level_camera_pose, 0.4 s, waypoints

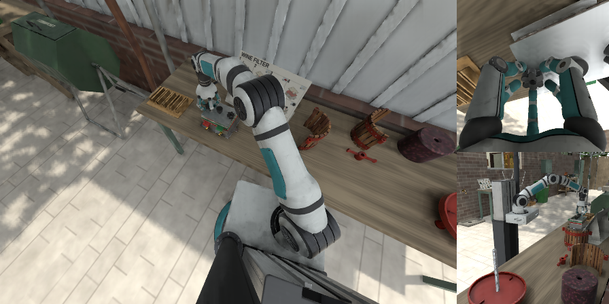R -109 656 607, 0 100 0, -24 0 -97, 47, tips 0 -32 146, 30 -10 147, 18 26 147, -18 25 146, -30 -10 146. Base. Camera 778, 0 90 43, 100 0 0
R473664402500600500476500403047t500500500i500500500m500500500r500500500l500500500 B500500500

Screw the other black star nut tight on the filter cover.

R473664402500600500474500403033t500508500i492502500m496494500r503496500l507503500
